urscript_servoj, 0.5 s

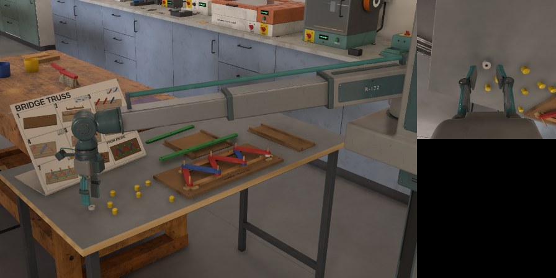R joints -61 85 283 284 0 -85 31, 549 893 41, 0 0 -100, 49 -87 0, 40. Torso joints 671. Base. Camera -697 1525 790, 69 -61 -38, -66 -75 1
servoj([-1.0614, 1.4812, 0.283, 0.284, -0.0015, -1.4810, 0.5438])
rq_move(149)
set_torso([0.671])
set_base([0.000, 0.000, 0.0000])

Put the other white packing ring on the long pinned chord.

servoj([-1.0615, 1.4620, 0.284, 0.285, -0.0015, -1.4619, 0.5439])
set_base([0.000, 0.000, -0.0001])
